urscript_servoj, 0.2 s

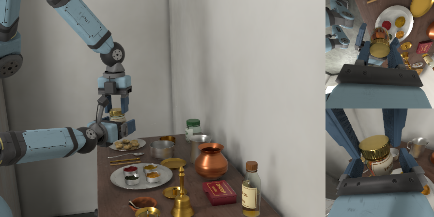R joints 70 -18 -101 66 -144 -14 -143, 439 427 170, -11 99 0, 99 11 0, 91. L joints 141 -16 147 125 55 40 -137, 440 420 225, 0 0 -100, 94 34 0, 46. Torso joints 276. Camera 1239 -443 507, -57 79 -24, 82 57 -4
servoj([1.2240, -0.3185, -1.7569, 1.1446, -2.5144, -0.2509, -2.4888]) # right
rq_move(8) # right
servoj([2.4630, -0.2725, 2.5594, 2.1904, 0.9529, 0.6918, -2.3858]) # left
rq_move(131) # left
set_torso([0.276])

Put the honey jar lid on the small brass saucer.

servoj([1.2251, -0.3177, -1.7568, 1.1454, -2.5141, -0.2505, -2.4881]) # right
rq_move(10) # right
servoj([2.4641, -0.2732, 2.5590, 2.1904, 0.9519, 0.6929, -2.3849]) # left
rq_move(158) # left
